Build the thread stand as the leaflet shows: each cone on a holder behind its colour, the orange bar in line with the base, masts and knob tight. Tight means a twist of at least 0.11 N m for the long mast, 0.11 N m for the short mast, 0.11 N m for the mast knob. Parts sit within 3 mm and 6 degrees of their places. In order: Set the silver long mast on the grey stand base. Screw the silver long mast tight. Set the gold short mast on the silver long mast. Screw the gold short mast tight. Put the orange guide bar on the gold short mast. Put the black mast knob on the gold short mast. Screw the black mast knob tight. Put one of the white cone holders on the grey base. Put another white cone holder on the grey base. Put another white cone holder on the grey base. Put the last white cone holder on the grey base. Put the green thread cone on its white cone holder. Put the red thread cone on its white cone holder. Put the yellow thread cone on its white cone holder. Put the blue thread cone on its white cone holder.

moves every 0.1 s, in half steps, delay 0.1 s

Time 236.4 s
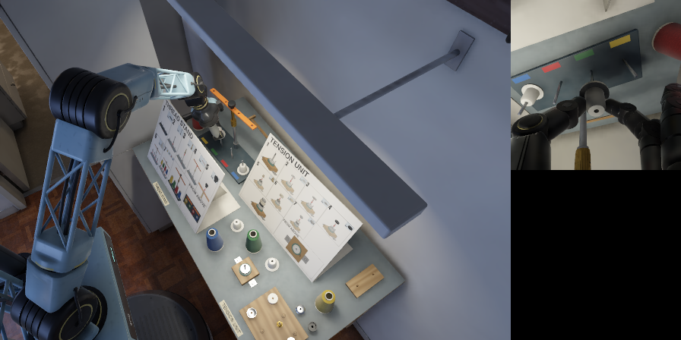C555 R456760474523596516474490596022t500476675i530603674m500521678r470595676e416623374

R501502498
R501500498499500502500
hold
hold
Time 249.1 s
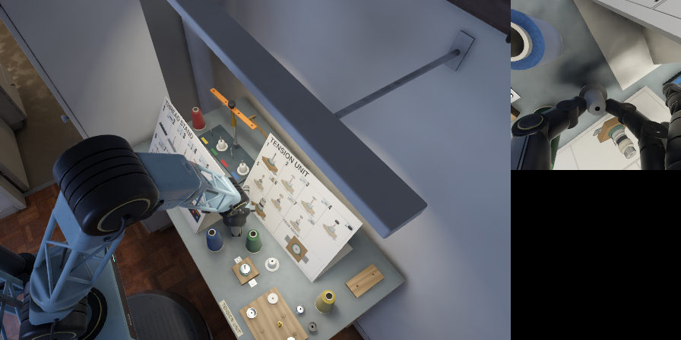C555 R477772387501597525500475597022t500475676i530598675m500521678r470607671e441609319

R555406540513500485500i500497501r500498501
R554408549514498481500r500498501
R546412553512496477500
R524424555509492477500
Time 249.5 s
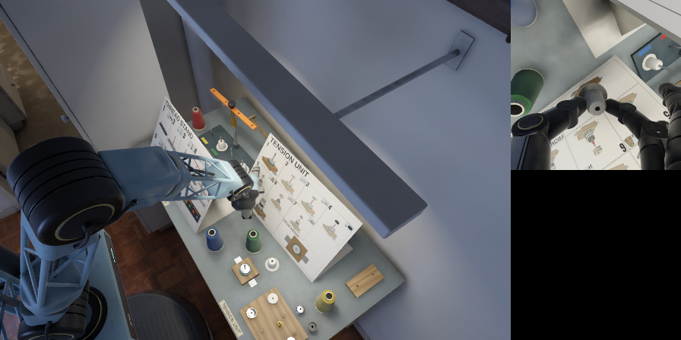C555 R488752395512593533496467594022t500475676i530594676m500521678r470603673e431602313

R504440555506488477500r500498501
R486456554505486479500
R470466555503484482500
R461478561499480492500r500498501
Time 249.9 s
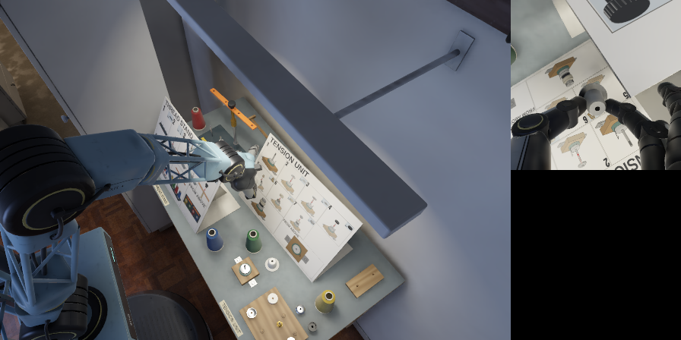C555 R488740407523589539482465592022t500475676i530594676m500521678r470601674e422598315

R456486567493478503500
R445498576487480515500
R429508584482484524500
R420518590477494532500
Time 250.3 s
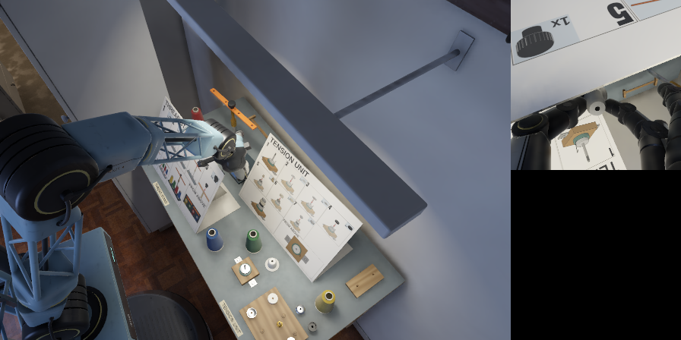C555 R477738422514593535470470591022t500475676i530594676m500521678r470600674e421599321

R417522591472506539500
R418528589471518540500
R423530585470526538500
R431532581472536529500
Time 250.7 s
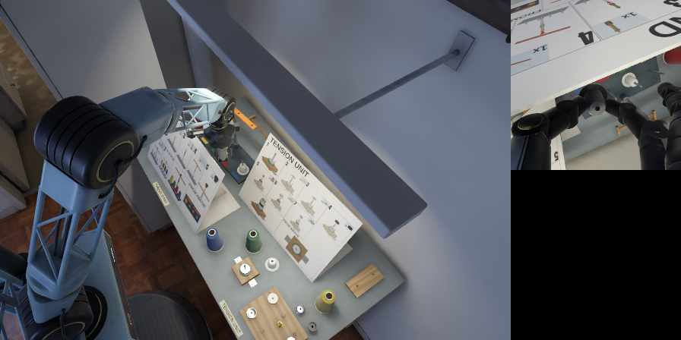C555 R460743440489598516484482597022t500475676i530594676m500521678r470600675e430608338

R441534578476544520500
R452532569481544509500
R466528557487542501500
R475522548491538496500
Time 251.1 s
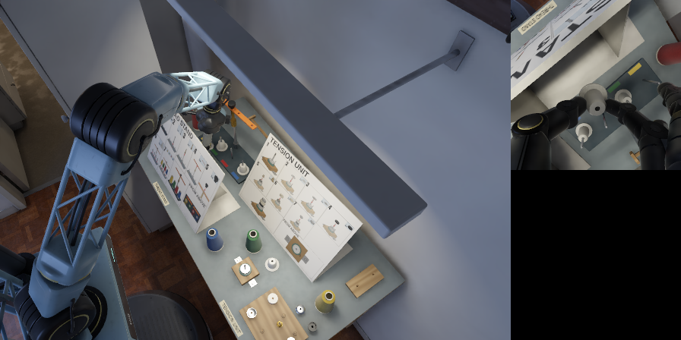C555 R448750455481598504515499599022t500475676i530594676m500521678r470600675e431619358

R481518543495536494500
R487516542497534490500
R489516542498534489500
R490514545499536487500
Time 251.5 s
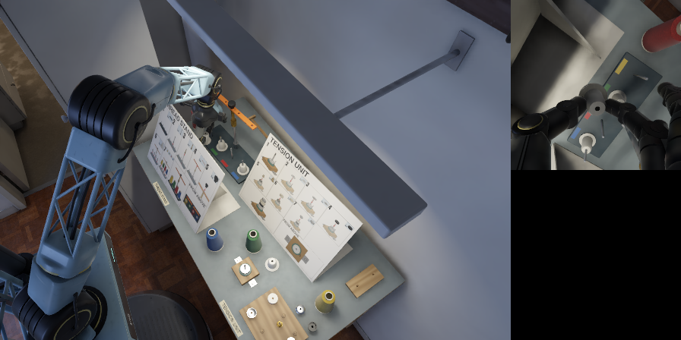C555 R444754465486599504541502591022t500475676i530594676m500521678r470600675e425623368

R493514547503536485500
R495510541503532485500
R497506535505526486500
R499502522504516491500
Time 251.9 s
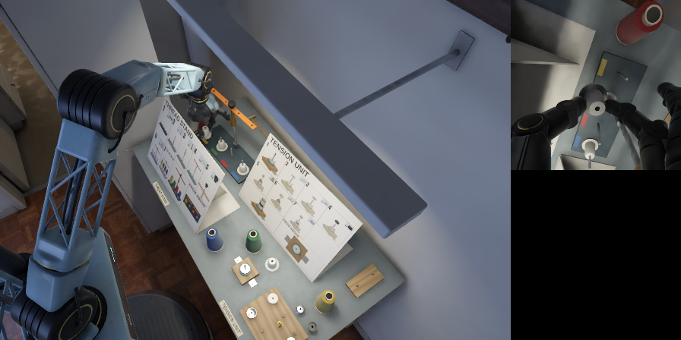C555 R443757475498600507564496577022t500475676i530594676m500521678r470600675e415625377

R500500507
hold
hold
R494504508502508494500
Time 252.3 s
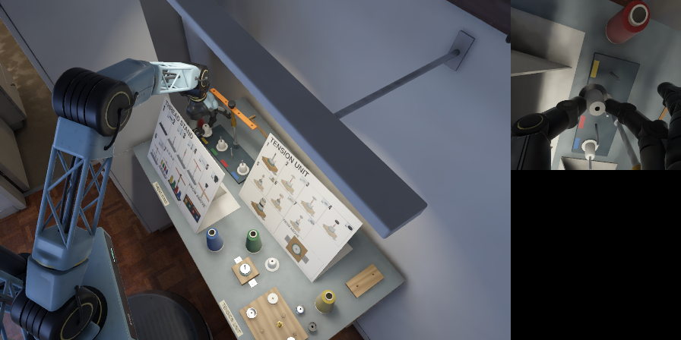C555 R443757476500600508566494575022t500475676i530594676m500521678r470600675e414625378

R491508519504516491500
R493506530505520489500
R503502537507520487500
R508500540508516486500
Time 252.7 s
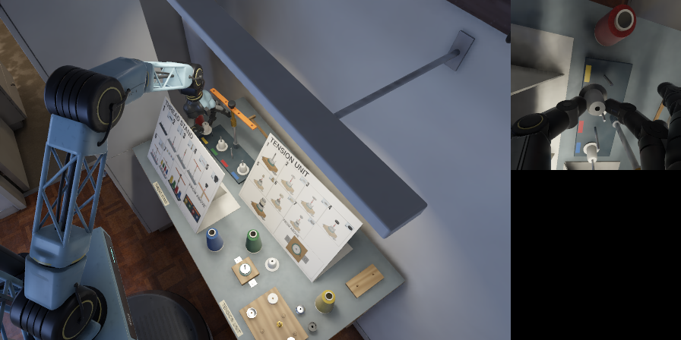C555 R443759482509599511574486565022t500475676i530594676m500521678r470600675e407626382

R509502539507512487500
R509504529506508492500
R507508515504504495500
R503506507
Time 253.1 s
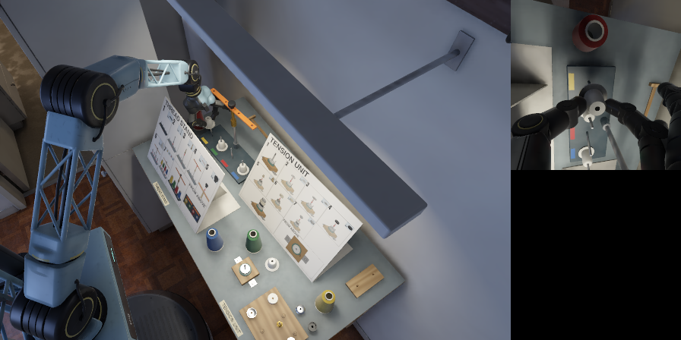C555 R445760488515598514578479560022t500475676i530594676m500521678r470600675e403629386

hold
R500498500
hold
hold
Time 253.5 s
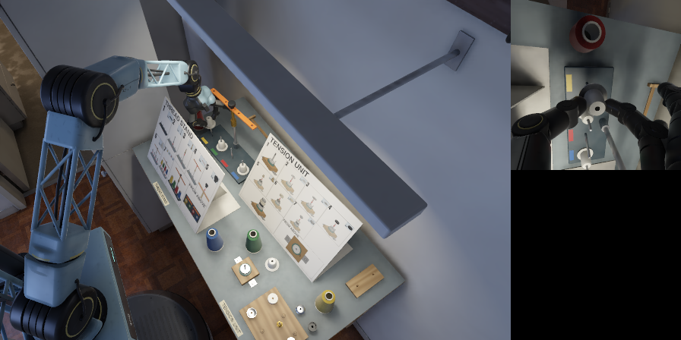C555 R445760488516598514577479560022t500475676i530594676m500521678r470600675e403629387

hold
R500502500
R498504499
R498506499
R500508497
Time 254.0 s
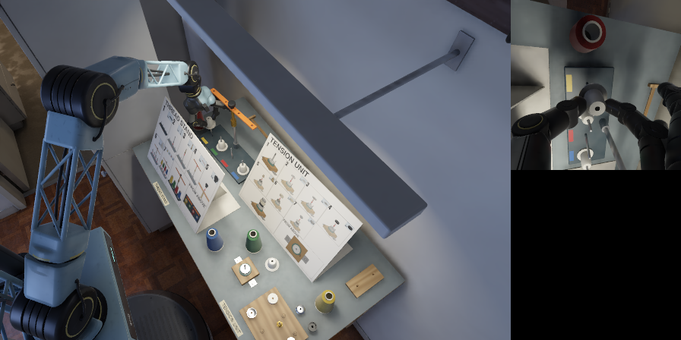C555 R444761488516598514577479560022t500475676i530594676m500521678r470600675e403629387

R501510498
R500510500500498500500
R500510500
R500510500499498502500
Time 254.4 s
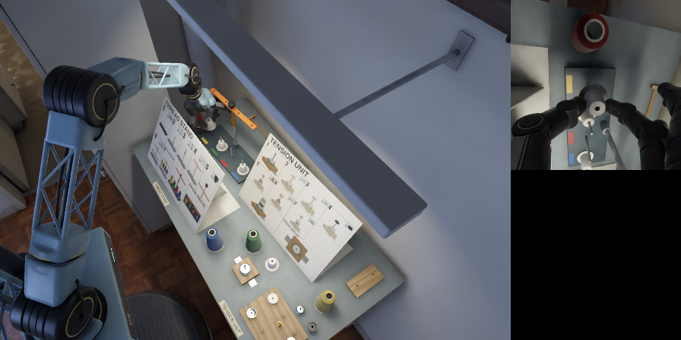C555 R444763488516598514577479560022t500475676i530594676m500521678r470600675e403630388

R500510500
hold
hold
hold
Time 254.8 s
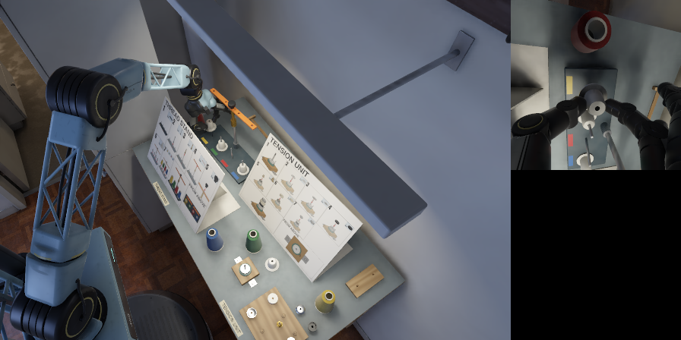C555 R445764488515598513577480561022t500476676i530594676m500521678r470600675e404631388

R501516498499498502500
R501534498500496503500
R503544500500496503500
R500540500499496502500
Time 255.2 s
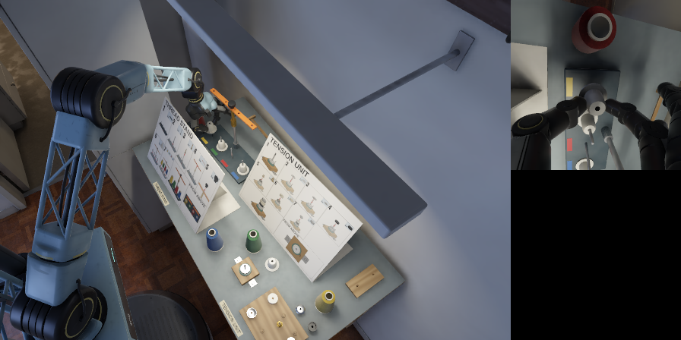C555 R445769488514598514576481562022t500476676i530594676m500521678r470600675e405633389

R500538500500496500500
R500538500
R500528497500498500500
R500516497m500483494r500499500
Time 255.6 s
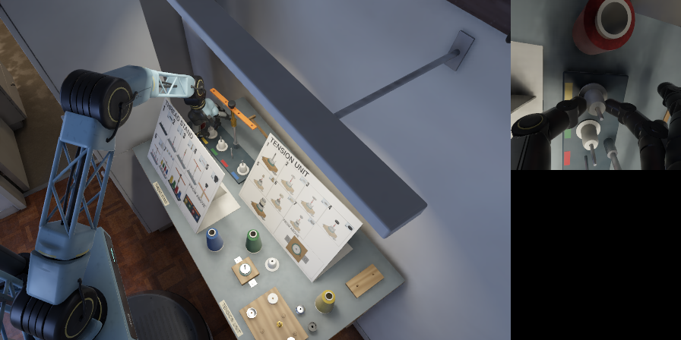C555 R445778488513598513574481564022t500476676i530594676m500521678r470600675e407638393

R500510500
R500506500r500498501
Rr500497501
hold
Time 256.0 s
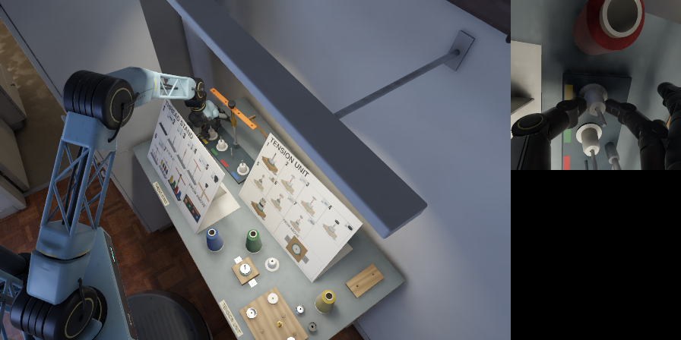C555 R445779488513598513574481564022t500476676i530594676m500521678r470598675e408639393

hold
Rt500506498m500491497r500501500
Rt500499500m500499500
Rm500501500
Rt500499500
Rt500499500
Rt500499500i500502499m500501500r500502499
Rt500495500i500504498m500505500r500504498
Rt500493500i500517491m500508500r500515491
Rt500495500i500520489m500506500r500520487
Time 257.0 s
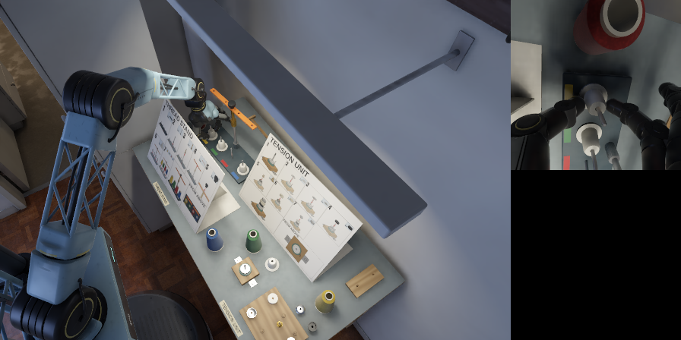C555 R445779488513598513574481564031t500471676i530597675m500526678r470600674e408639393

Rt500498500i500517490m500503500r500519487
Ri500514490r500513490
Ri500510492m500499500r500508494
Ri500508494r500505496
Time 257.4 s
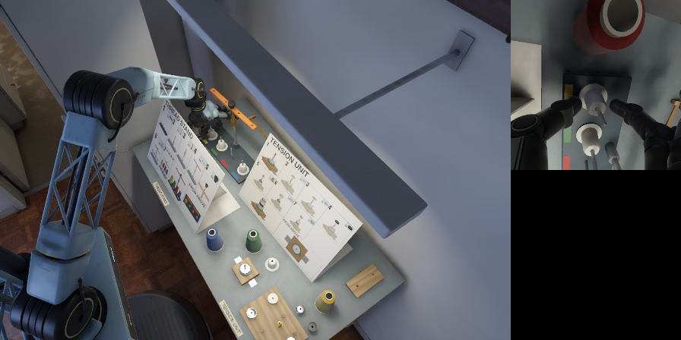C555 R445779488513598513574481564039t500468676i530618662m500530678r470621660e408639393

hold
Ri500502498r500501499
hold
hold
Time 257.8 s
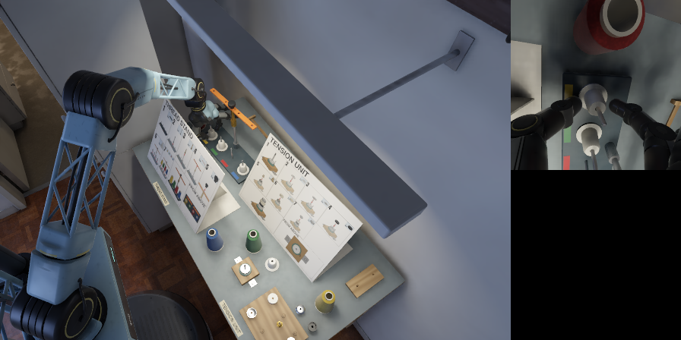C555 R445779488513598513574481564038t500468676i530624658m500529678r470623658e408639393

R496492502500502500500r500502498
R494484505502506501500r500503497
R490480507500510503500
R487482508499512504500
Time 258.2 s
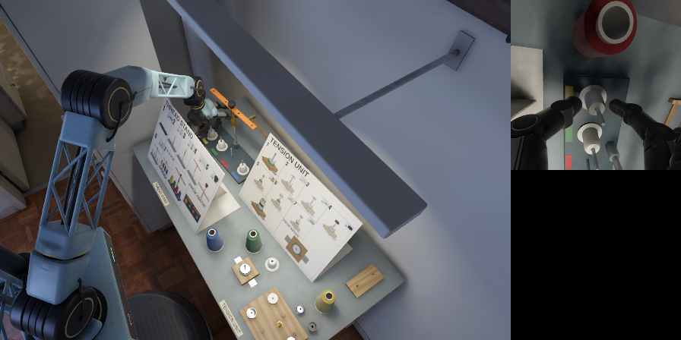C555 R444777489513598514576481562038t500468676i530624657m500529678r470622659e407638393

R481482513500518507500
R474476516499524509500
R467468518498534513500
R460462521498542516500
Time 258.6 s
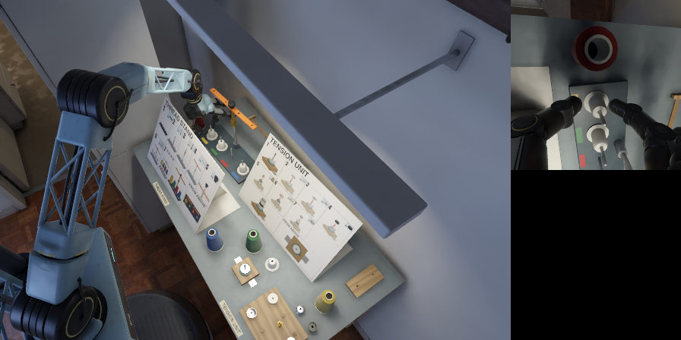C555 R439772492509599511586486550038t500468676i530624657m500529678r470622659e405638393

R460458518496548519500r500504496
R462458512492552521500
R469460502492554521500
R476460492493552520500
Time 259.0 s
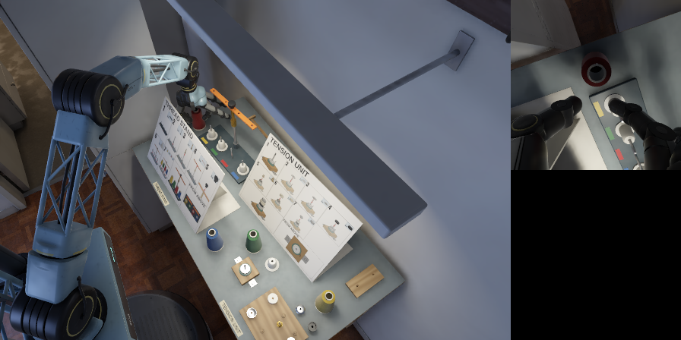C555 R430763495497600505599502511038t500468676i530624657m500529678r470622659e401638394

R486462482495548516500
R493466475497544515500
R500468470498540513500
R507468466500538510500
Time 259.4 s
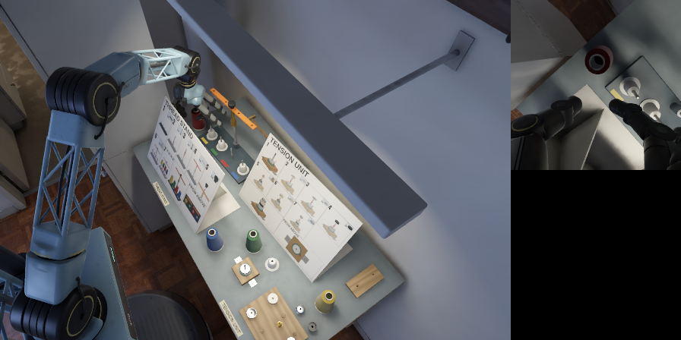C555 R428756491489599505597512481038t500468676i530624657m500529678r470622659e401634392

R515466456503538507500
R522466446505540506500
R534462436509538504500
R548462426513536499500
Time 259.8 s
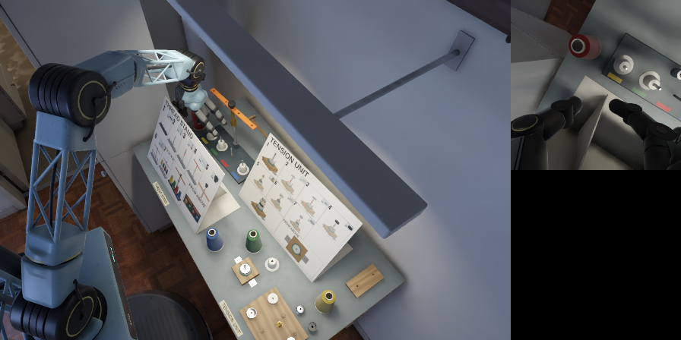C555 R432748480487598513586518452038t500468676i530624657m500529678r470622659e401622379

R564464418517532493500
R577466410521528488500
R585470406523522485500
R587476405523516482500
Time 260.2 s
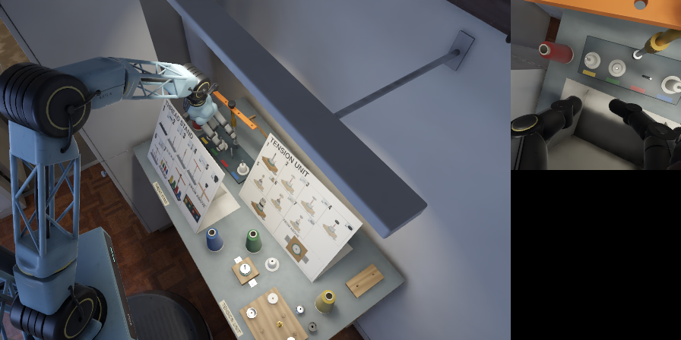C555 R446742464496596528576521438038t500468676i530624657m500529678r470622659e401611365

R587480405519510481500
R585482403516508482500
R582486401512506484500
R580490397508504486500
